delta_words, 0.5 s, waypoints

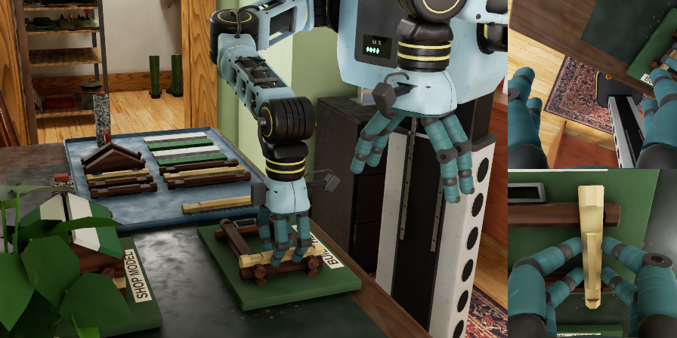R 52 473 884, 0 100 -1, 33 -1 -94, 14, tips 19 -15 130, 19 15 130, -19 15 130, -19 -15 130. L 198 272 720, 0 100 0, -72 0 69, 112, tips 19 66 131, 19 -66 131, -19 -66 131, -19 66 131. Base. Camera 527, 0 35 94, 100 -1 0

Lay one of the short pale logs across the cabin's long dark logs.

R down 1 open 9t500496500i500506500m500505500r500496500 L right 0 B500500500
